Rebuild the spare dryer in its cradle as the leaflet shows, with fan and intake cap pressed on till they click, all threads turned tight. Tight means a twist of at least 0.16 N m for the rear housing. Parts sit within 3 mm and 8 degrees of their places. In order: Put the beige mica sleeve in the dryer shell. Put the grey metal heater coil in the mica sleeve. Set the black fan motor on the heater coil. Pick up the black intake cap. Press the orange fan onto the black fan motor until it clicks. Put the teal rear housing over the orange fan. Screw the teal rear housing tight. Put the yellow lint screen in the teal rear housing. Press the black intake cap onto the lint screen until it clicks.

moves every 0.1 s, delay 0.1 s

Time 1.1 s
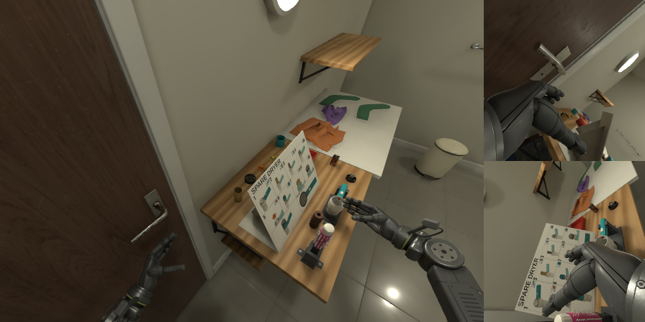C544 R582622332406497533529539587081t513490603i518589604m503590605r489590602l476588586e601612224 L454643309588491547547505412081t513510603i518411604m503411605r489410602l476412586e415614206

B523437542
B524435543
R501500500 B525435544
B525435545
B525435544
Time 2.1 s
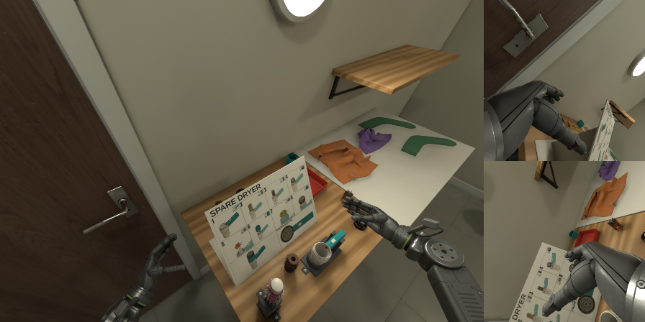C544 R582623332406496533529540587081t513490603i518589604m503590605r489590602l476588586e599612223 L453643309588491547547505412081t513510603i518411604m503411605r489410602l476412586e414614206

B514462525
B511469521
B508477516
B505485510
B503493504
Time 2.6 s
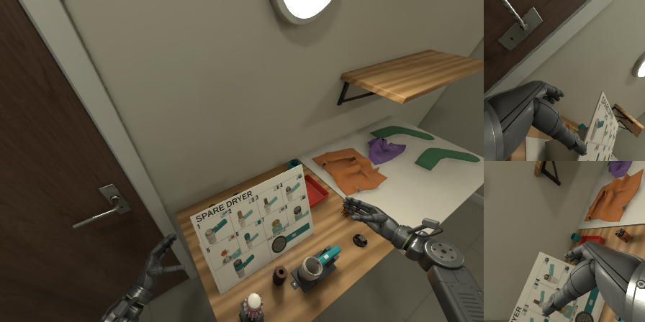C544 R582623332406496533529540587081t513490603i518589604m503590605r489590602l476588586e599612223 L453643309588491547547505412081t513510603i518411604m503411605r489410602l476412586e413614206

hold
hold
hold
hold
hold
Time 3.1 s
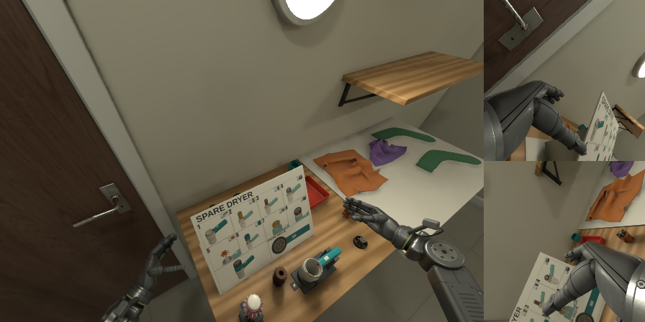C544 R582622332406497533529540587081t513490603i518589604m503590605r489590602l476588586e601612224 L454644309588491547547505412081t513510603i518411604m503411605r489410602l476412586e415614206

hold
Lr500504501
Li501500500m501500500r500524499l501513505
Li502500500r501551481l504539502
Lm502500500r502551460l506554481
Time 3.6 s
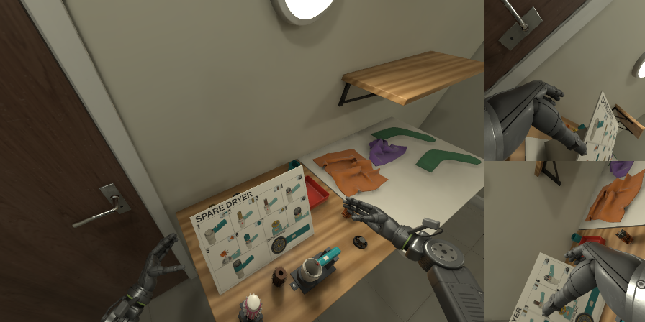C544 R582622332406497533529540587081t513490603i518589604m503590605r489590602l476588586e600612224 L454644309588491547547505412081t513510603i519411604m504411605r489436601l478427591e415614206

Lr503530456l504541462
Lr502508470l503517463
hold
Lr500499497l500499494
Lr500500499l500500498
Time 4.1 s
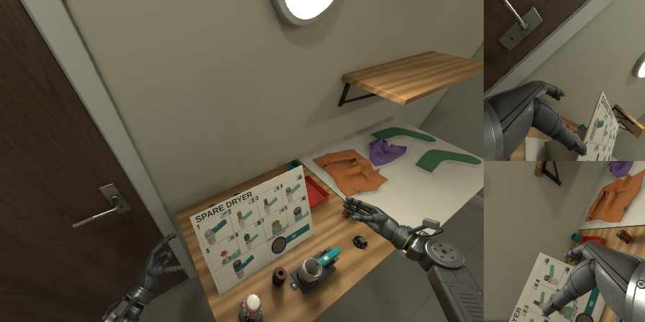C544 R582622332406497533529540587081t513490603i518589604m503590605r489590602l476588586e600612224 L454644309588491547547505412081t513511603i520411604m505411605r492466556l482467551e415614206

Rr500496501
Ri501500500m501500500r500476499l501487505
Ri502500500r501449481l504461502
Rm502500500r502450459l506446481
Rr503470456l505459462
Rl503483463
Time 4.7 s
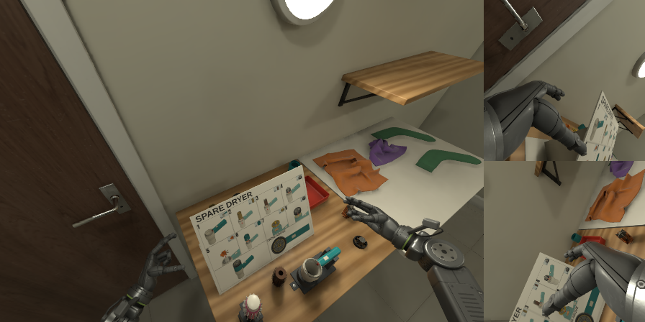C544 R582622332406497533529540587081t513490603i519589604m504590605r490541585l479550588e600612224 L454644309588491547547505412081t513511603i520411604m505411605r492466555l482467550e415614206

hold
Rr500500496l500500496
Rl500500498
Rr500500499 L499501502500499504500
L499504507500498512500e496499503
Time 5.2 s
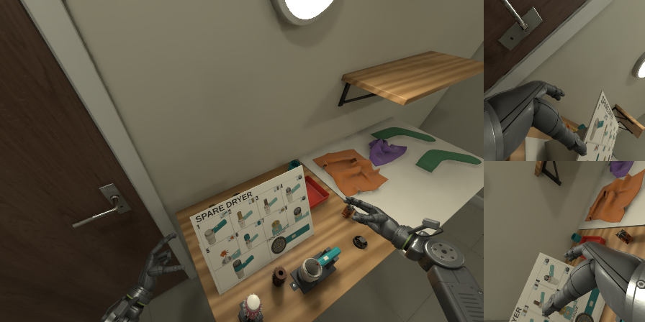C544 R582622332406497533529540587081t513489603i520589604m505590605r492534555l482532551e600612224 L454644309588492547547506412081t513511603i520411604m505411605r492466555l482467550e415614206

L498507513499496523500e493498505
L496511519498495534500e489497507
L494514521497496545500e487497509
L491517521496498553500e485496511
L488518517494502560500
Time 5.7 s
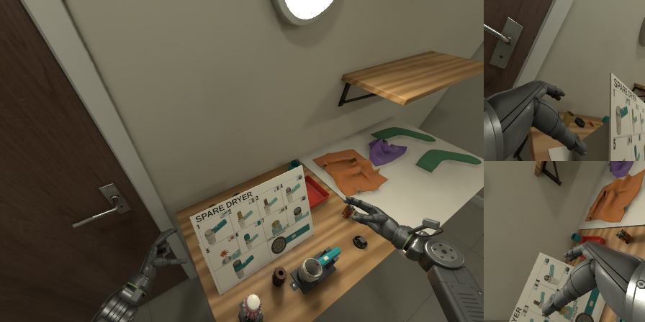C544 R582622332406497533529540587081t513489603i520589604m505590605r492534555l482533550e600612224 L452649316580531551545525414081t513511603i520411604m505411605r492466555l482467550e412613208

L484518510492507565500e483493513
L480516503490513567500e482493513
L477512495488518565500e482492514
L476508488485522561500e483492513
L476503484485524555500e485492513
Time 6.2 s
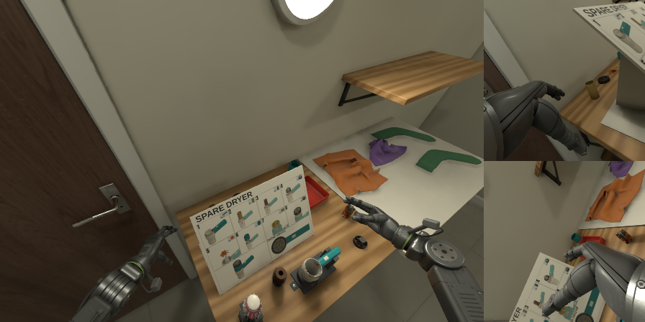C544 R582622332406497533529540587081t513489603i520589604m505590605r492534555l482533550e600612224 L442659318517593532492533406081t513511603i520411604m505411605r492466555l482467550e403610215

L478499482485524547500e487493511
L481497483487521537500e490494509
L486496486489516526500e493496507
L491497491493510516500
hold
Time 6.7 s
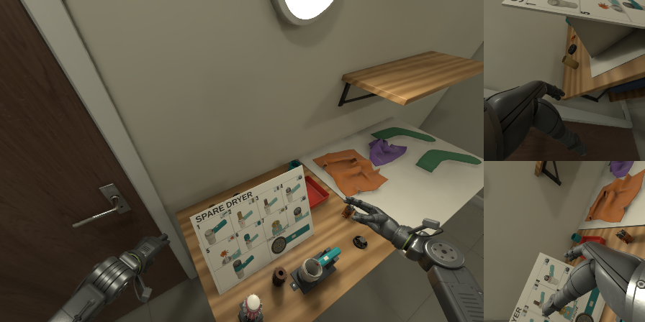C544 R582622332406497533529540587081t513489603i520589604m505590605r492534555l482533550e600612224 L433658311473595516455502411081t513511603i520411604m505411605r492466555l482467550e399607218

hold
hold
L505500508500503500500t500499500i500503501m500501500
L512500517500506500500t500494501i500509501m500507500
L519499529500510500500t500489501i500512501m500512500
